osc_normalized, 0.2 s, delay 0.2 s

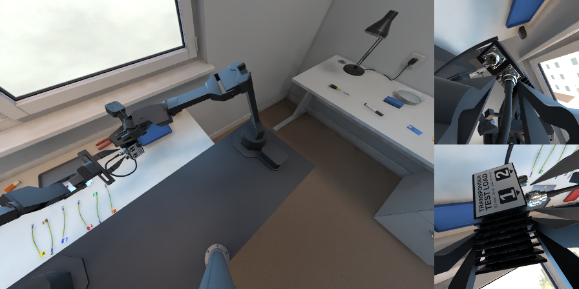R 353 26 246, 51 40 -76, -33 91 25, 60. L 317 78 232, 30 -91 -27, 77 7 63, 32. Camera -154 -44 752, 41 -34 -85, -64 -77 0

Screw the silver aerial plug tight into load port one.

[0.000, 0.000, 0.000, 0.000, 0.000, 0.000, -0.50, -0.072, 0.042, 0.104, 0.019, -0.059, -0.023, 0.03]
